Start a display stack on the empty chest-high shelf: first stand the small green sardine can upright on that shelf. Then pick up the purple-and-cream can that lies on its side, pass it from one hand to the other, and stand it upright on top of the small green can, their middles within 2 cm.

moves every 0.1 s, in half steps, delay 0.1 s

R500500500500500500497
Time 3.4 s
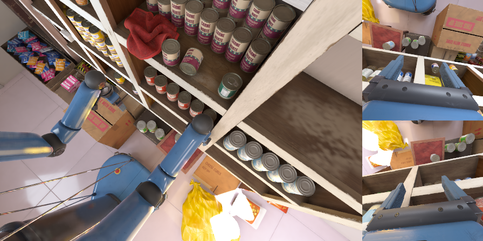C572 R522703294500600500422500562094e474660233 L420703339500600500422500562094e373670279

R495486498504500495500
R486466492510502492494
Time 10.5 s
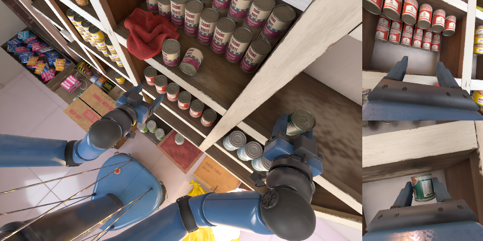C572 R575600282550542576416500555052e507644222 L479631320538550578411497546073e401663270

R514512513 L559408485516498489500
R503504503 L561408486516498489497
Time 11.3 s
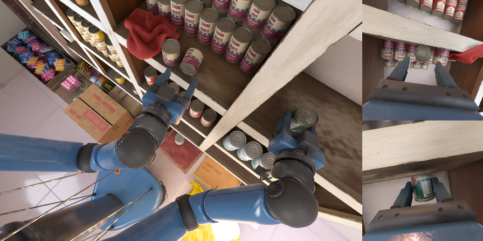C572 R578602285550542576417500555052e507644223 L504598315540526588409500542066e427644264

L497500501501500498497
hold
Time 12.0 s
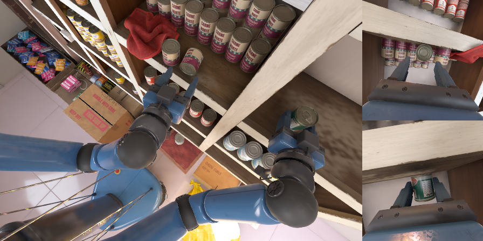C572 R578602285550542576417500555052e507644223 L504598315540526588409500542063e428644264

R498516499
R498514499500500500521
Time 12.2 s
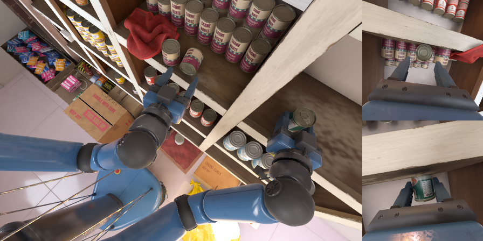C572 R578604285550542576417500555052e506645223 L504598315540526588409500542063e428644264

R500508500
hold
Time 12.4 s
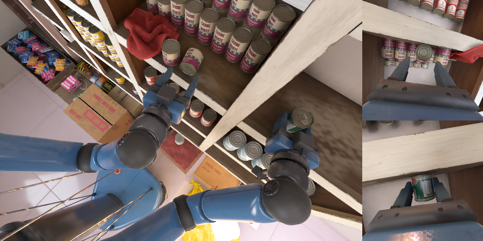C572 R578606285550542576417500555053e505646223 L504598315540526588409500542063e428644264

hold
hold
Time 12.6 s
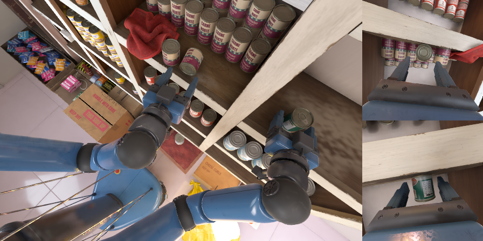C572 R578606285550542576417500555073e505646223 L504598315540526588409500542063e428644264

hold
R498500499
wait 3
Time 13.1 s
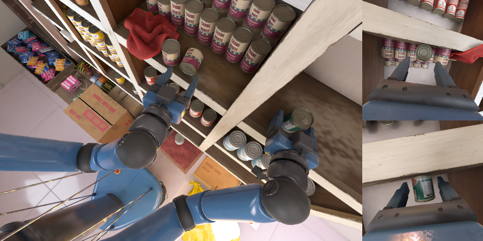C572 R578606285550542576417500555073e505646222 L504598315540526588409500542063e428644264

R489494484 L503508508
R476488465500500500503 L509516519
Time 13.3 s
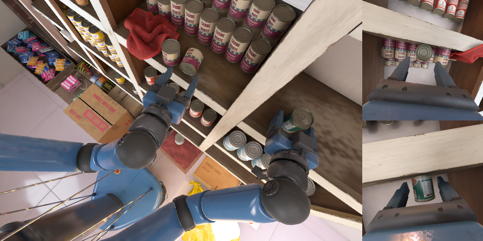C572 R577606284550542576417500555073e505646222 L504598315540525588409500542063e428644264

R462484448502498501500 L514524533
R451482439503496503500 L519526541
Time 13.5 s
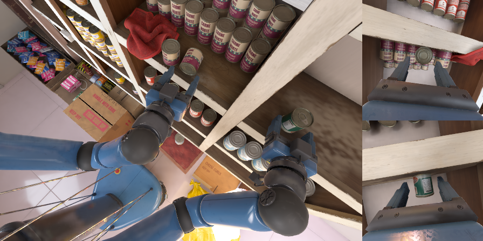C572 R574604279550542576417500555074e505647221 L505601318540526588409500541063e427644265

R442486448505492513500 L517520540
R438494463507486523500 L514508533
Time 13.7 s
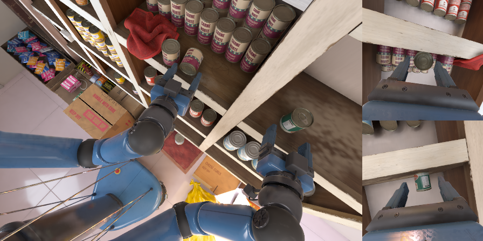C572 R568602272548542577416497553076e504648217 L508604323540526588409500541063e427644268

R441500480507482527500 L513504525
R449504492507482527500 L511504520500502500480
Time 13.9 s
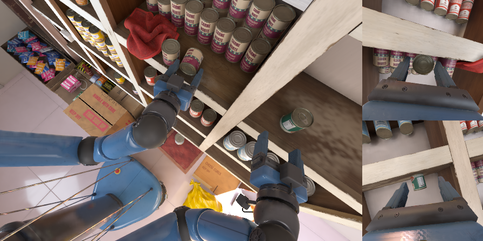C572 R561602269539544581413488548076e505649214 L509604326540525588409500541063e427644270

R452506500507482527500 L503500512
R453506503507482527503 L500498504
